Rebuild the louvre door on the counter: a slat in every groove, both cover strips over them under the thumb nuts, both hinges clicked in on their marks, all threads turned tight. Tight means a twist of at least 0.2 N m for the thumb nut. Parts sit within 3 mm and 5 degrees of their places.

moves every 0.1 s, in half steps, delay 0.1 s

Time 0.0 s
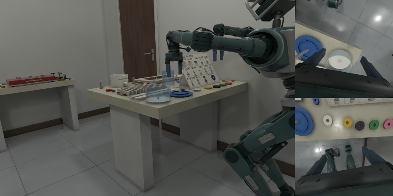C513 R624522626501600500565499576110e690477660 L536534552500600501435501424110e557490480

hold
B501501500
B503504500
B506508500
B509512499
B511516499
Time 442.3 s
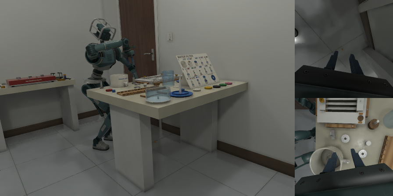C513 R458528733516596524583501444044e384489685 L480654863523597488597476495036e443546917

L541510465494506489500e466546474
L537514478496502490500e461546474
L528520495e455546474
L518526510499498496500e452544474
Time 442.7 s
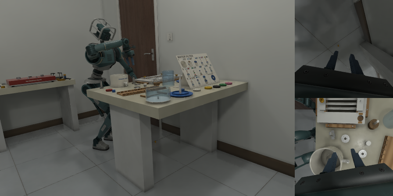C513 R458528733516596524583501444044e384489685 L489656857530594484595469493036e437556911

L508530526500496497500e447540474
L495536538503494500500e442538475
L480542551506492503500e442536475
L465548562508490506500e441530477
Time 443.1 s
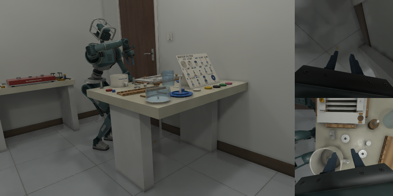C513 R458528733516596524583501444044e384489685 L489663863530594486595469496036e426565906

L451550570508490509500e439526478
L438550571507490510500e441520480
L430548571506490511500e444516482
L426544567507490513500e448512484
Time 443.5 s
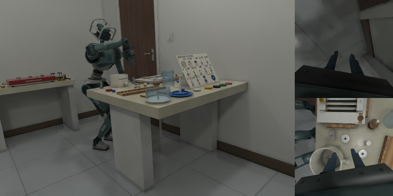C513 R458528733516596524583501444044e384489685 L478674877525597493597475501036e414570902

L423540561507490513500e452510485
L426534556506492511500e459506487
L432528547506494511500e465504490
L443522536506496509500e472504491
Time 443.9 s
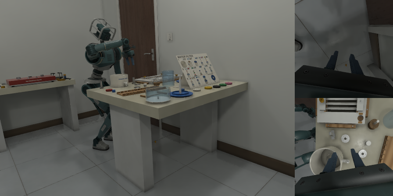C513 R458528733516596524583501444044e384489685 L462682890516599498598484507036e404572899

L457516525503496506500e479502493
L474508517501496504500e487500496
L486504508
hold
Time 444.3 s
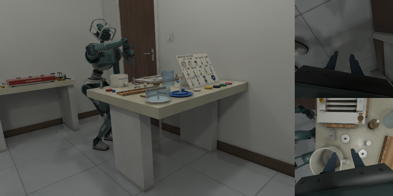C513 R458528733516596524583501444044e384489685 L454685895512599501599488509036e399573897

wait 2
B500500499
B499502495
B496504487
B494506479
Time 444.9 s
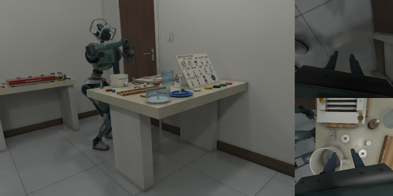C513 R458528733516596524582501443044e384489685 L454685895512599501599488508036e399573897

B491509470
B489512462
B487514455
B486516448
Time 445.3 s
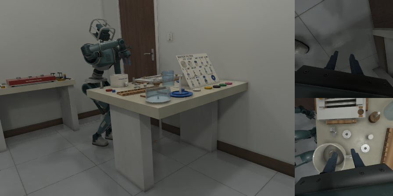C513 R449528731518596523577501437044e371489689 L458685893512599500599488500036e404573899

B484518441
B483520435
B481522430
B480523426
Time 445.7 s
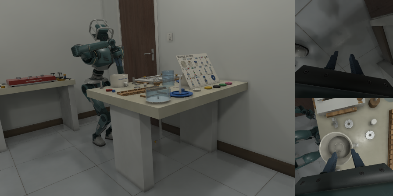C513 R429528728522596520566501425044e346489701 L466685886512599498598488484036e413573902

B479525422
B478526418
B478527416
B478527414
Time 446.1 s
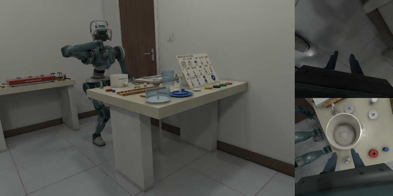C513 R404528731526596514547501412044e316489722 L474685877511599495592488462036e427573904

B477527414
B477527413
B477527415
B478526417
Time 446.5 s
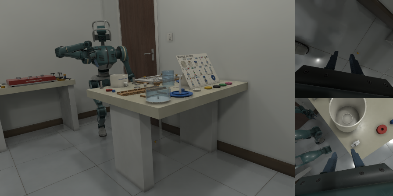C513 R376528740528596507524501403044e289489754 L481685864510599493579488440036e442573902

B479525420
B480524423
B480523427
B481522431
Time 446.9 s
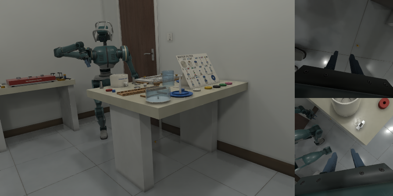C513 R353528755529596501500501400044e272489789 L484685850508599491563488424036e455573897

B483520437
B485518443
B487515450
B488513457
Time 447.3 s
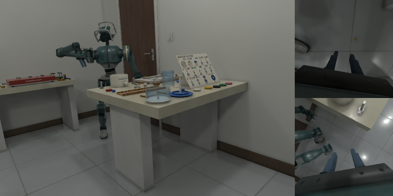C513 R338528770529596495481501402044e264489819 L485685839506599490548488413036e465573890

B490510465
B492508473
B495506481
B497503489
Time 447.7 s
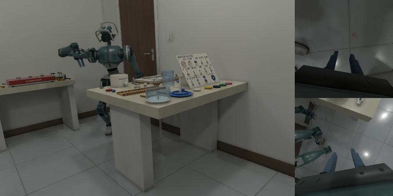C513 R330528780528596492471500404044e262489836 L484685833504599489538488408036e469573886

hold
hold
hold
hold
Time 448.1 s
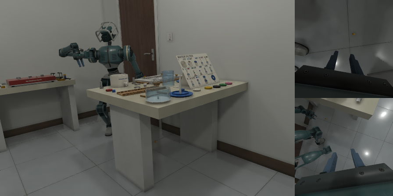C513 R329528782528596491469501405044e262489839 L483685832504599489536488408036e470573885

hold
hold
R500504500 L500504500
R500512500e500512500 L500512500e500512500
R500522500e500524500 L499522499e500524503
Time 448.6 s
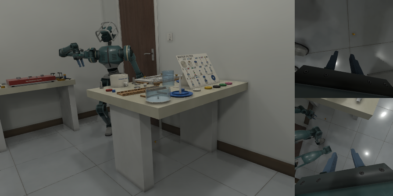C513 R329529782528596492469501405044e262489839 L483685832504599489536488408036e470573885

R500532500e500534500 L500532500e501534504
R500538500e500540500 L500538500e501540501
R500548500e500546500 L500548500e500544497
R500554500e499548501 L500554500e496548490
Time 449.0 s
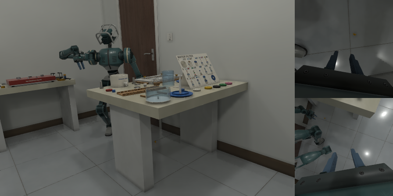C513 R329536782528596492469501405044e262496839 L483693832504599489536488408036e470579885

R500552500e499546501 L500552500e496546490
R500546500e500544500 L500546500e499542496
R500542500e500542500 L500542500e501542499
R500540500e500540500 L500540500e501542501
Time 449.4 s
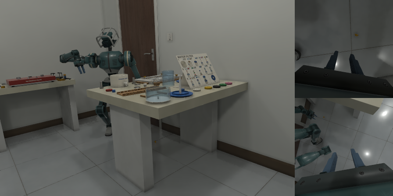C513 R329547782528596492469501405044e262506839 L483703832504599489537488408036e469589883

R500542500e500542500 L500542500e501542501
R500544500e500544500 L500544500e500544500
R500546500e500544500 L500546500e499544499
R500542500e500544500 L500542500e499544501
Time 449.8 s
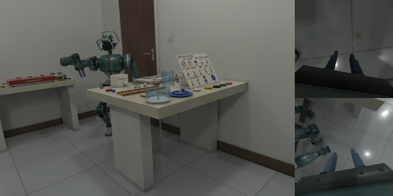C513 R329556782528596492469501405044e262514840 L483712832504599489536488408036e470598883

R500542500e500544500 L500542500e500542500
R500542500e500542500 L500542500e500542500
R500542500e500540500 L501540499e501542501
R500542500e500542500 L500540500e501542501
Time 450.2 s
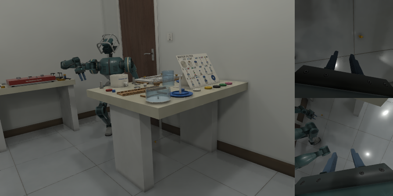C513 R329565782528596492469501405044e262524839 L483721832504599489537488408036e469607883

R500540500e500542500 L501540501e501542501
R500540500e500542500 L500542500e500542500
R500542500e500542500 L500542500e500544500
R500542500e500542500 L500542500e500544500
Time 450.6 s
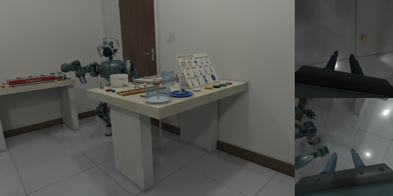C513 R329573782528596492469501405044e262532840 L483730832504599489536488408036e470615884

R500542500e500542500 L500544500e500542500
R500542500e500544500 L500544500e500544500
R500544500e500544500 L500544500e500544500
R500542500e500544500 L500540500e500542503
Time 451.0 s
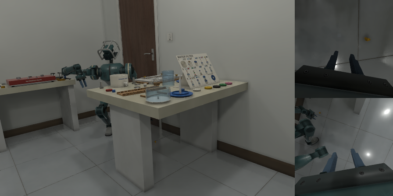C513 R329584782528596492469501405044e262544840 L483740832504599489536488408036e470627883

R500542500e500542500 L500542500e500542503
R500538500e501540499 L500538500e501542507
R500530500e501538499 L500530500e504540513
R500520500e501526499 L500520500e504526510
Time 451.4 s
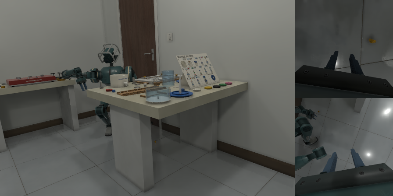C513 R329591782528596492469501405044e262550840 L483747832504599489536488408036e470634884

R500510500e500512500 Le500512503
L500504500
hold
hold
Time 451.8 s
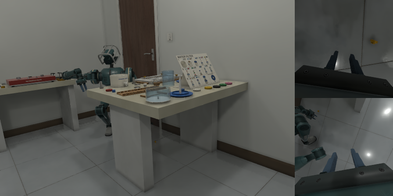C513 R329592782528596492469501405044e262554839 L484749832504599489536488408036e470637885

R500502500
B501502500
B504508498
B508516496
B512524494
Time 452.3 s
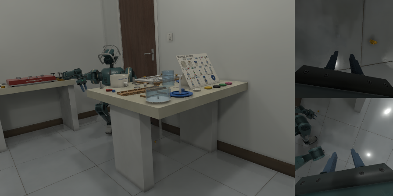C513 R330593781528596491469501405044e263554839 L484749831504599489536488408036e471637884

B514529493
B516532492
B516533492
B516532492
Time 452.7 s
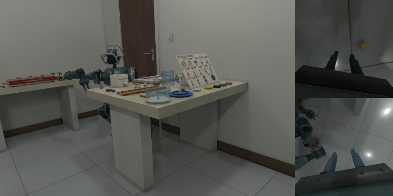C513 R339593777528596491467501406044e273554835 L494749823504599489535488407036e482637877

B514528493
B511522494
B507515496
B503507498
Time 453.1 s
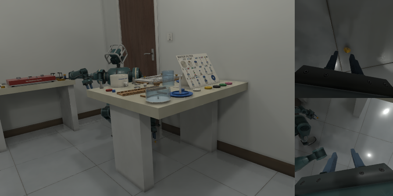C513 R349593771527596490465501406044e284554831 L505749815504599489533488406036e494637868

hold
hold
hold
hold
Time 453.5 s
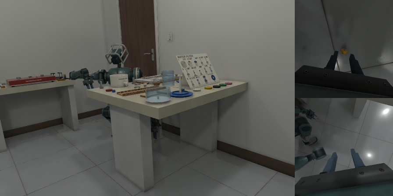C513 R350593770527596490465501406044e286554831 L506749813504599489532488406036e495637867

hold
L499510499500504500500
L499520496500506500500
L499526493500508500500
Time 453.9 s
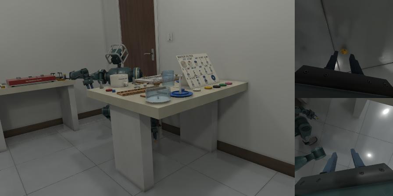C513 R350593770528596490465501406044e286554831 L506750813504599489531488406036e495637866

L497528494500506500500
L499530496
L500528497
L501522496
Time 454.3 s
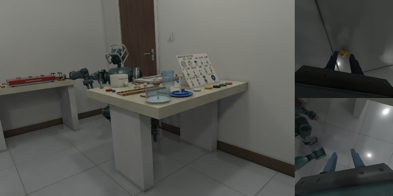C513 R350593770528596490465501406044e286554831 L506756812503599488528488405036e493639859

L501518499
hold
L500504500
hold
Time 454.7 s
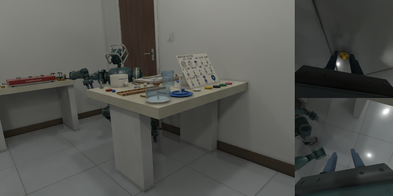C513 R350593770528596490465501406044e286554831 L506759812503599488528488405036e491639852

hold
hold
L500500500500500500464
hold
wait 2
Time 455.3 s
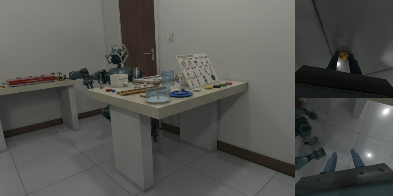C513 R350593770528596490465501406044e286554831 L506760812503599488528488405026e491639852

hold
hold
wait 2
L499488501
L500474503
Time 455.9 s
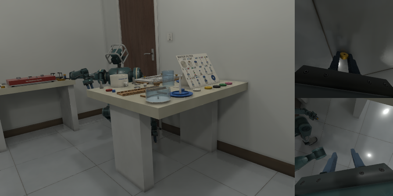C513 R350593770528596490465501406044e286554831 L506759812503599489528488405024e491639852

L500460506
L499450504
L499454504
L499464504
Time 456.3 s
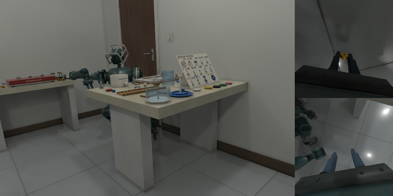C513 R350593770528596490465501406044e286554831 L506750812503599488528488405024e495638863

L500480503
hold
hold
hold
hold
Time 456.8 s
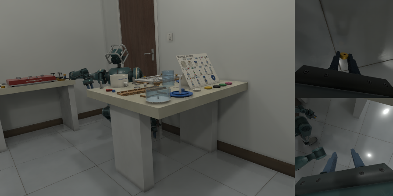C513 R350593770528596490465501406044e286554831 L506747813503599488528488405024e497636869

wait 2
B499499501
B498495506
B496490513
L500500500 B494484519
B492480525
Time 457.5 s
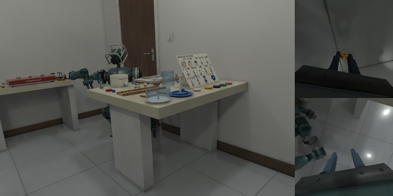C513 R350593770528596491467501406044e285554830 L504747817503599489530488405024e495636871

B491475531
B490471536
B488468541
B487465544
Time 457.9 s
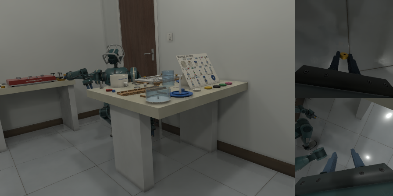C513 R349593769529596494478501403044e277554821 L498747832505599489540488409024e482636886

B487463547
B487461548
B486461549
B486461549
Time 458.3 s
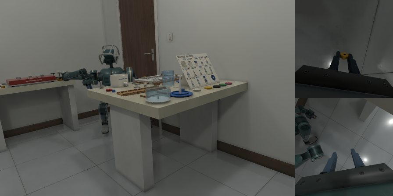C513 R349593768529596498490501401044e272554812 L489747849506599490551488415024e469636898

B486462548
B487464546
B488466543
B489469539
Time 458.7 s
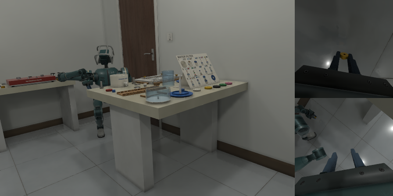C513 R348593767529596502505501400044e265554797 L474747868508599491563488423024e445636916

B490473534
B491478528
B493482522
B495487517
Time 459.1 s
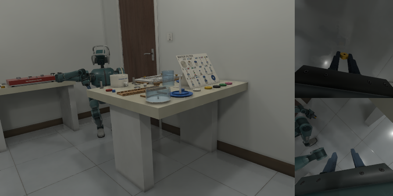C513 R348593767529596504513501401044e263554790 L466747877508599491569488429024e433636922

B497492510
hold
hold
hold
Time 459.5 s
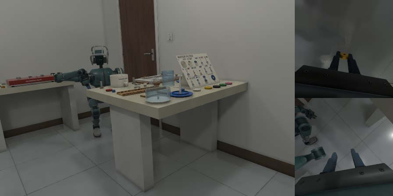C513 R348593766529596505515501401044e262554787 L463747880508599491571488430024e428636924

hold
hold
R500496500 L500496500
R500490500e500490500 L500490500e500490500
R500480500e500478500 L500480500e501478499
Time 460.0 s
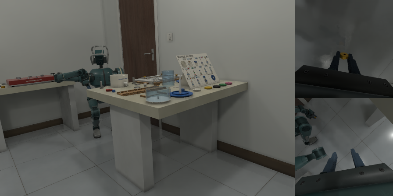C513 R348592766529596505515501401044e262554787 L463747880508599491571488430024e428636924

R500470500e500468500 L500470500e500468497
R500462500e500462500 L500462500e500462500
R500454500e500458500 L500454500e499456504
R500446500e501454499 L500446500e498454510
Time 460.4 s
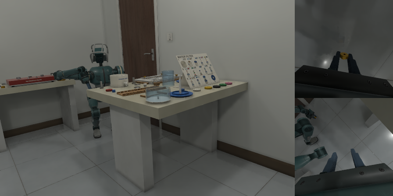C513 R348584766529596505515501401044e263545787 L463738880508599491571488430024e428628924

R500450500e501454499 L500450500e499454507
R500454500e500456500 L500454500e500456503
R500458500e500458500 L500456500e500456500
R500456500e500456500 L500456500e500456500
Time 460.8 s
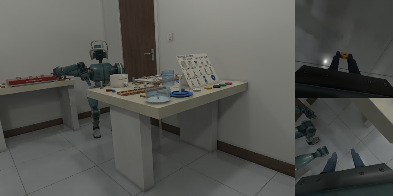C513 R348575766529596505515501401044e263538787 L463729880508599492571488430024e428621925

R500460500e500456500 L500460500e500458497
R500458500e500456500 L500458500e500458500
R500460500e500458500 L499458499e500458500
R500456500e500458500 L500456500e501458501
